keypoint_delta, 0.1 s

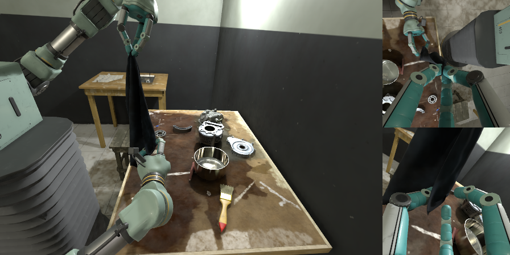R -104 372 482, -14 3 99, 99 -6 14, 30, tips 0 -23 147, 20 11 146, -20 11 146. L -164 69 530, -24 88 -40, -82 -41 -40, 0, tips 0 2 145, 6 -7 150, -7 -3 149. Camera 556, 3 51 86, 100 -5 0

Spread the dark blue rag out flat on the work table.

R500500500t500500500i500500500m501500500 L500500500460480481540520520t500474480i463525462m540522462
